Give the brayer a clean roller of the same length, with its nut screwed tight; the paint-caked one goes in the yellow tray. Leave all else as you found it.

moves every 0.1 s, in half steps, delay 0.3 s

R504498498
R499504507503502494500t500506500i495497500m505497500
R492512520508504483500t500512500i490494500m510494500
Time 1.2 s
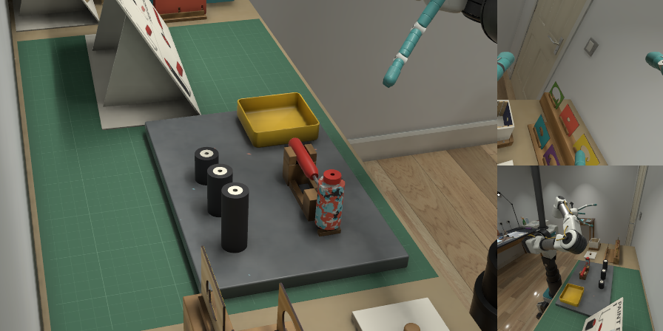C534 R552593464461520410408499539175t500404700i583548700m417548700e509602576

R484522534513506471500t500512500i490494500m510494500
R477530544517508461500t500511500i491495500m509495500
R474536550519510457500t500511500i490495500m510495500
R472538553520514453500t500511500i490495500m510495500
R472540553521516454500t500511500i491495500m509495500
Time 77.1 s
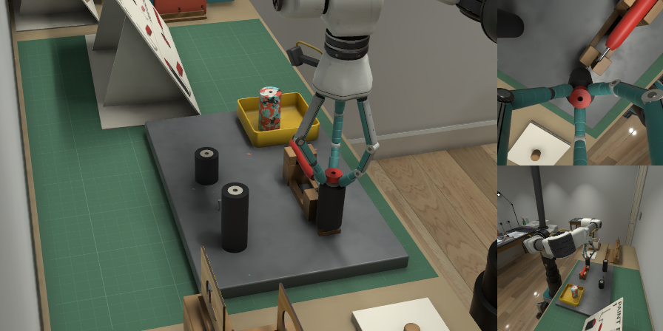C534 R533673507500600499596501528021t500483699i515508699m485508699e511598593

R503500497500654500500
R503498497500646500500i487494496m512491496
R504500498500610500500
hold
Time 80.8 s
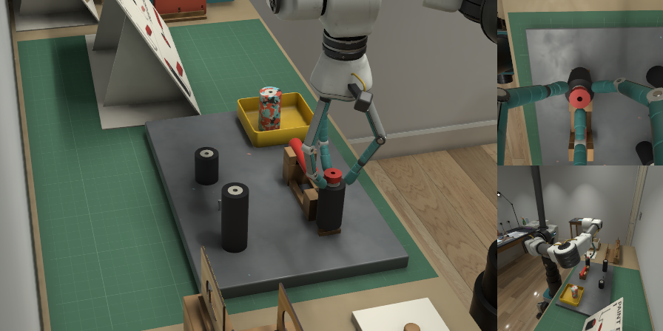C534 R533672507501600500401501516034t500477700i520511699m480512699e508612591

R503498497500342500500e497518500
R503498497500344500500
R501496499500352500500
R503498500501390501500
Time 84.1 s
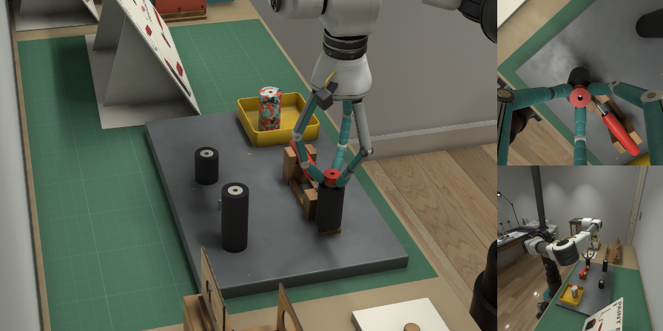C534 R533672507500600499448501585021t500483699i515508699m486509699e508608592

R504498498500656500500
R503496500500656500500
R501498499500654500500
R501498499500654500500e510470507
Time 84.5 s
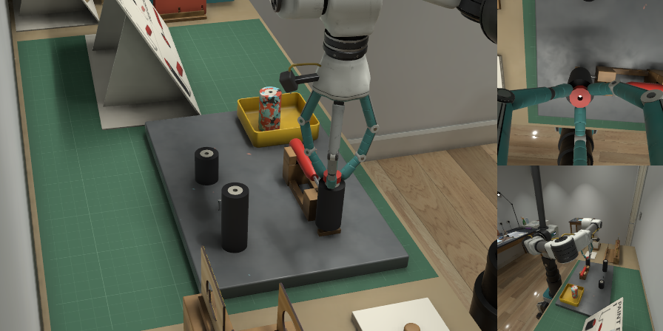C534 R533673507500600499527501596021t500483699i515508699m485508699e509604592

R503498497500654500500
R504498498500656500500
R504498498500656500500
R503498500500656500500e513466504
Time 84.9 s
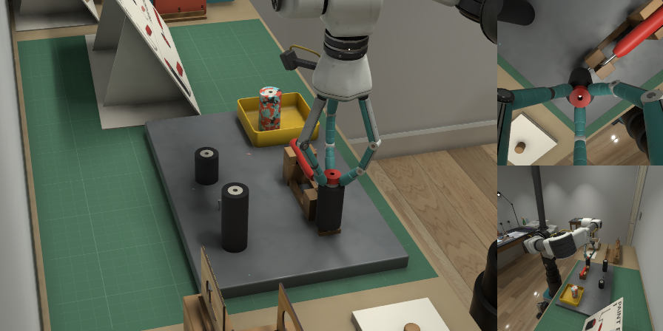C534 R533673507500600499589501546021t500483699i515508699m485508699e511599593

R501498499500656500500
R503496497500656500500
R501498499500648500500
R503498497500610500500
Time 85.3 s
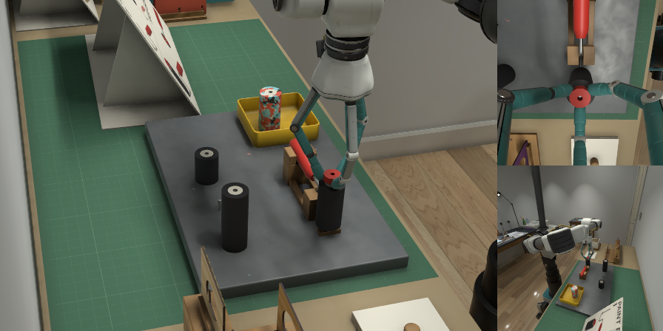C534 R533673507499600500594500466021t500483699i515509699m485508699e512594593

hold
hold
hold
hold
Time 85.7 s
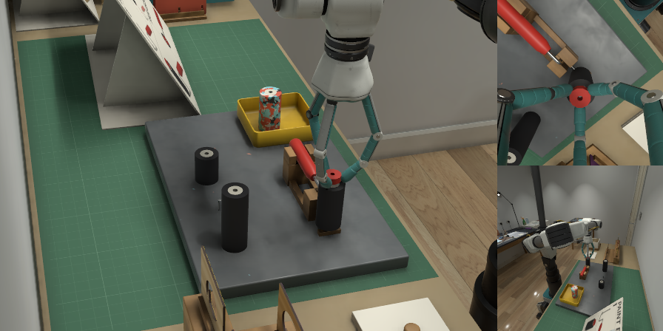C534 R533673507500600500548501412021t500483699i515509699m485508699e514589592

hold
Rt500508498i490494496m509494497
R503496500500490500500t500503499i497498499m503498499e502498507
R503496500500452500500t500499500i501500500m499500500
R503498500500408500500t500499500i501501500m499501500
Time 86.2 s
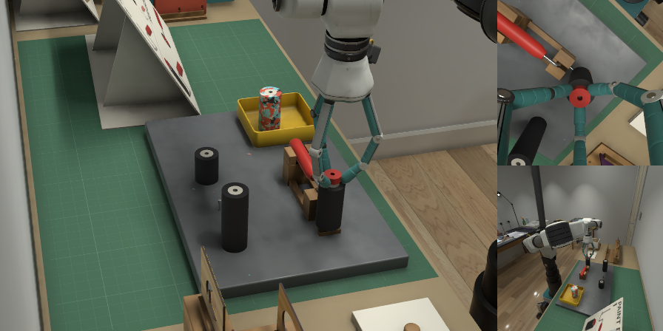C534 R533673507500600500542501409021t500483699i515509699m485508699e515588592

R503498500500372500500t500498500i502501500m499501500
R501498499500354500500t500498500i502501500m499502500
R501498499500348500500t500497500i503501500m498502500e486538509
R503498497500346500500t500497500
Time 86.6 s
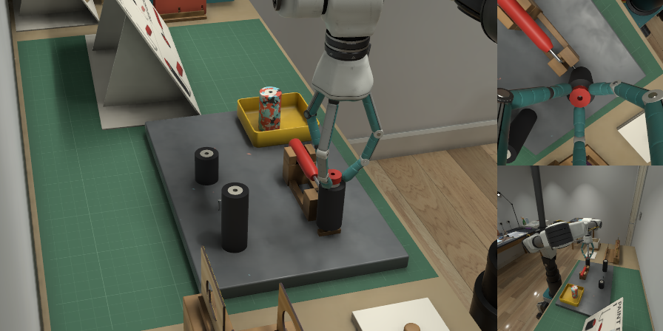C534 R533673507500600500565500424025t500481699i516510699m483509699e514589592

R503498500501346501500i502501500m498501500
R504498498499346501500
R501498499499346501500t500499500
R501500499500346500500e490536505
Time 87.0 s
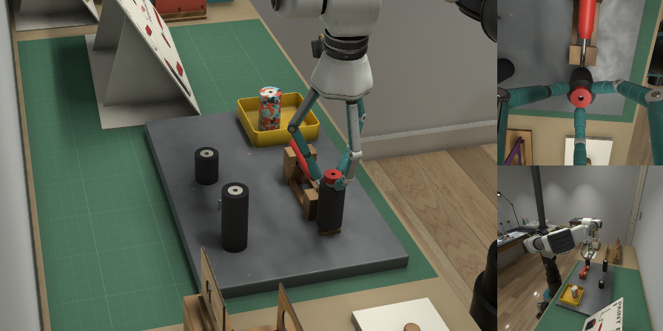C534 R533672507500600500600500493032t500478699i519511699m481511699e512594593

R501498499501346501500
R503498497501346501500
R504498498500344500500
R504498498500344500500e493530502
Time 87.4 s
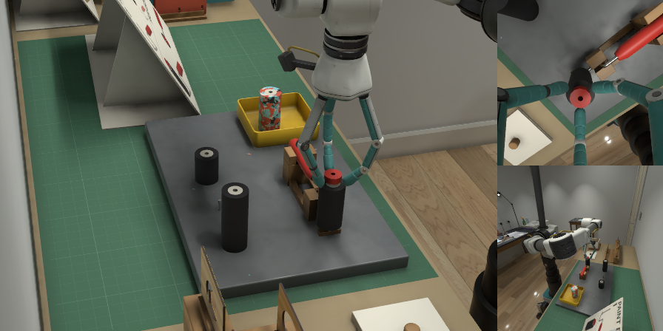C534 R533673507500600499573500568033t500476699i520512699m480511699e510600593

R503498500500344500500
R501498499500346500500
R501498499500346500500
R501498499500346500500e496524499
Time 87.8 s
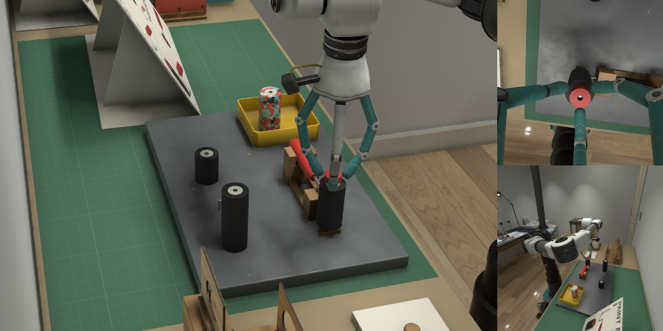C534 R533673507501600500499500600033t500476699i520512699m480511699e509605592

R503500497500346500500
R503498497500346500500
R504498498500346500500
R501498499500344500500
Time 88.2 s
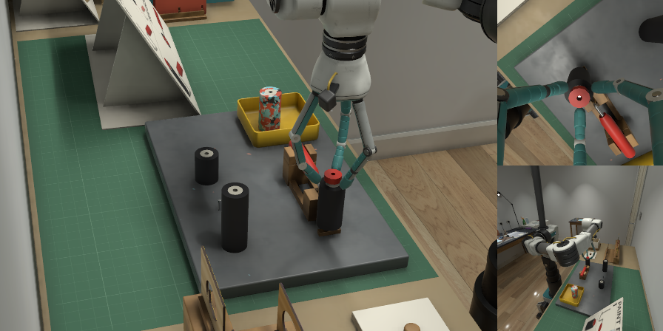C534 R533673507501600500427501568033t500476699i520512699m480511699e508609591

R503498500500344500500e497522500
R504500498500344500500
R503498497500346500500
R504498498500346500500
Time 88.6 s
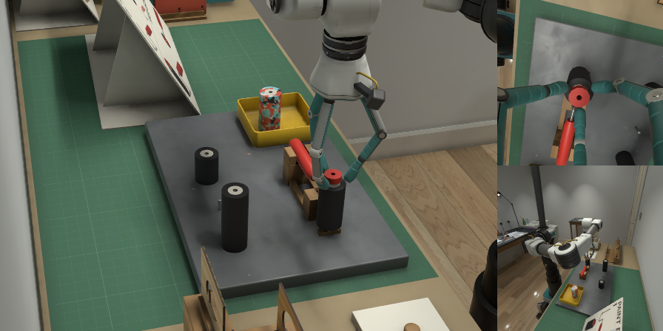C534 R533673507501600500400501493033t500476699i520512699m480511699e508613590

R501498499500346500500
R501498499500352500500e499516499
R503498500501390501500
hold
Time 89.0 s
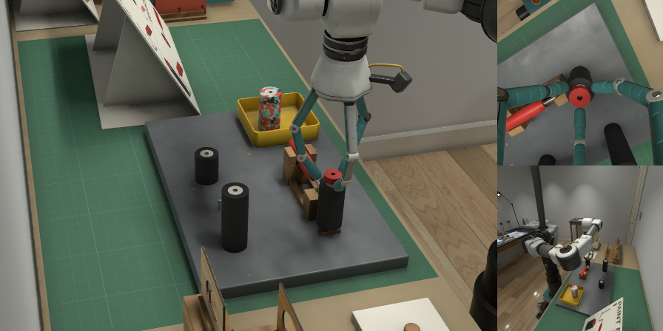C534 R533673507501600500437501422033t500476699i520512699m480511699e507616589

hold
hold
hold
hold
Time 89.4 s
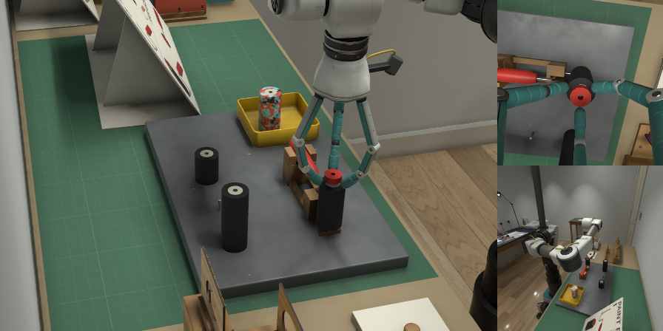C534 R533673507500600501489501401033t500476699i520512699m480511699e507618589

Rt500502500i498499500m502499500
Rt500505500i496498500m504498500
hold
Rt500505500i496498500m504498500
Rt500505500i496497500m504498500
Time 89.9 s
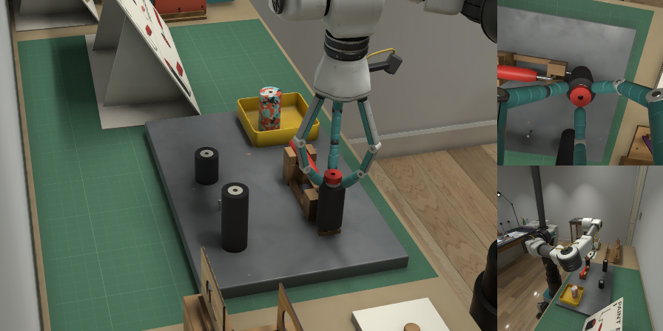C534 R533672507500600501491501400031t500478699i519511699m481511699e507617589

Rt500502499i497498499m503498499
Rt500505498i492495497m508495497
Rt500509497i487492495m513492495
R503500497500506500500t500510497i486492495
R504498498500544500500m513493495
R503498497500590500500i487493495
R501498499500626500500
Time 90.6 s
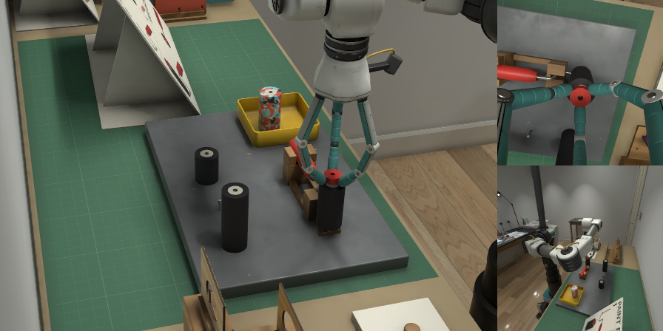C534 R533673507500600501491501400022t500483699i515509699m485508699e507617589

R501498499500644500500e503482511
R503498500500652500500
R503498500500654500500
R503498497499656501500
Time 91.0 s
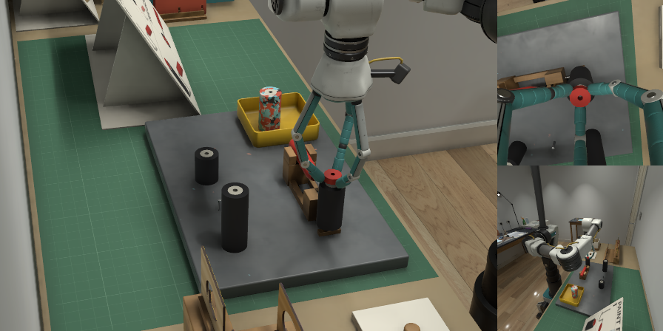C534 R533673507500600501449501414021t500483699i515508699m486509699e507617589

R503498497499656501500
R503498497500656500500e505478513
R504498498500654500500
R503498500500654500500m512492495
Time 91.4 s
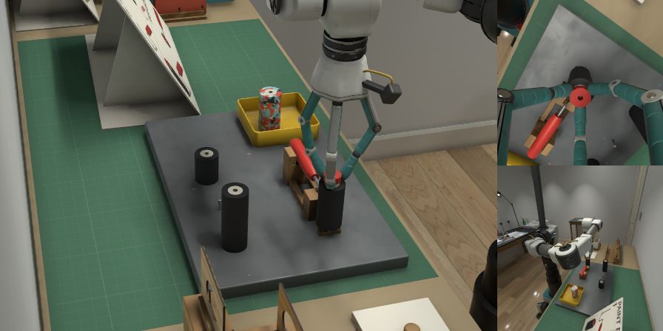C534 R533673507501600500402501478021t500483699i515508699m486509699e507614590

R503498500500654500500
R501498499500656500500
R501498499500656500500e506476511
R503498497500656500500
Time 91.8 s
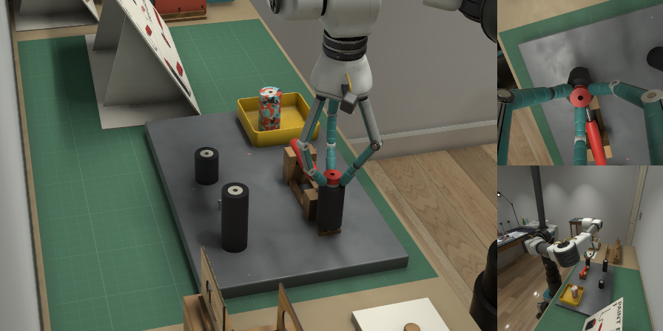C534 R533673507501600500418501557021t500483699i515509699m486509699e508610591

R504498498500656500500
R504498498500656500500
R503498500500656500500e509472505
R503498500500656500500i486494495m511492496
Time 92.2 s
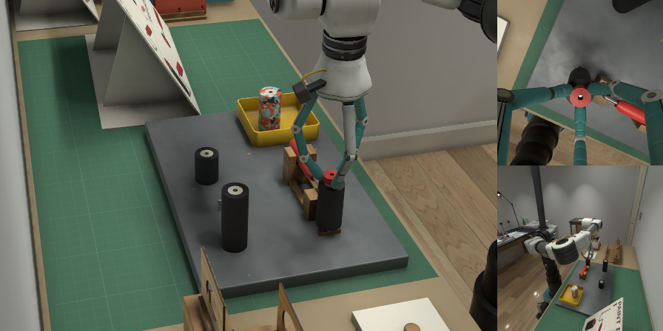C534 R533673507501600499486501599021t500483699i515509699m486509699e509607592

R501498499500654500500
R501498499500654500500
R501498499500654500500e511466505
R504498498500656500500
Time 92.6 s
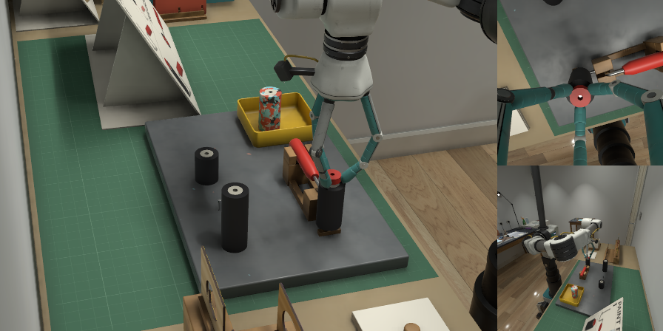C534 R533673507500600499563501578021t500483699i515509699m486508699e510602593

R504498498500656500500
R504500498500656500500
R501498499500656500500
R501498499500656500500e514464500
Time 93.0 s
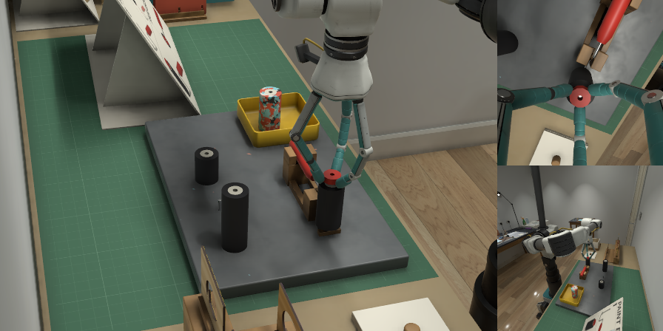C534 R533673507500600499600500507021t500483699i515509699m485508699e511597593

R503498497500648500500
R503498497500610500500
hold
hold
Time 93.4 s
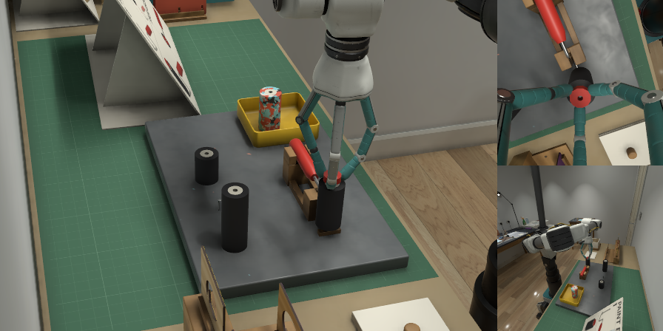C534 R533673507499600500573500431021t500483699i515509699m485508699e513592593

hold
hold
hold
Rt500507498i491495497m510495497
